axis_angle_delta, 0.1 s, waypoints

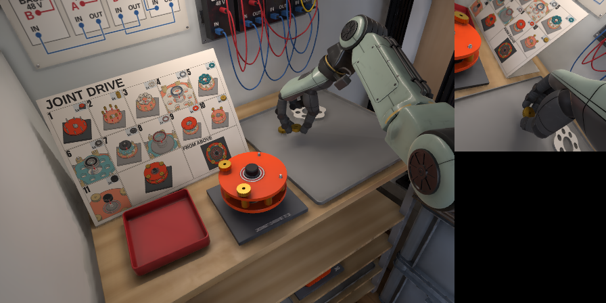R 650 -161 66, -1 1 -100, 85 53 -1, 18, tips 19 37 149, 32 73 150, 8 74 149, -13 52 67. Base. Camera 155 265 504, 72 -31 -62, -48 -87 -11

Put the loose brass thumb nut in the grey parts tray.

position: 0.3 -0.7 -1.6; rotation: -0.15 -0.13 -0.98 3.7; gripper: 0.2; thumb: 0.1 1.7 -0.5; index: -0.2 -1.0 -0.4; middle: 0.0 -0.8 -0.3; ring: 0.0 0.0 0.0
base: 0.0 0.0 0.0
